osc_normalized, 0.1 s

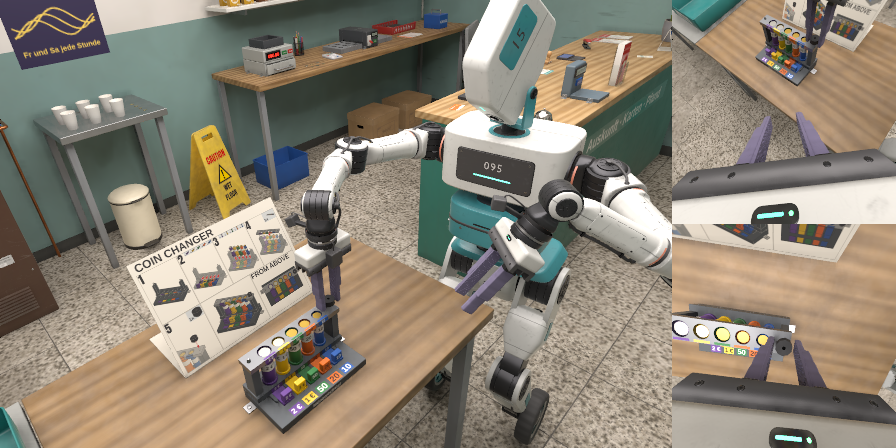R 618 -170 149, 0 0 -100, -100 9 0, 36. L 528 128 245, 39 -43 -82, -75 -66 -1, 45. Base. Camera 1215 419 878, -63 -57 -53, -64 76 -6

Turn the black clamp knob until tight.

[-0.001, -0.001, -0.003, 0.000, 0.001, 0.325, 0.43, 0.000, 0.000, 0.000, 0.000, 0.000, 0.000, 0.29, 0.000, 0.000, 0.000]
